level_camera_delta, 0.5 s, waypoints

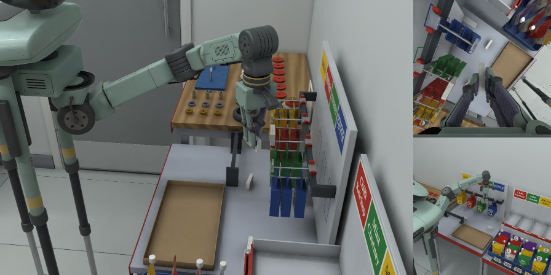R 118 587 964, 1 100 1, -91 2 -42, 12. Base. Camera 918, 0 52 85, 100 0 0

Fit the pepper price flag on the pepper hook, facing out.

R534492476500562499497 B500500500
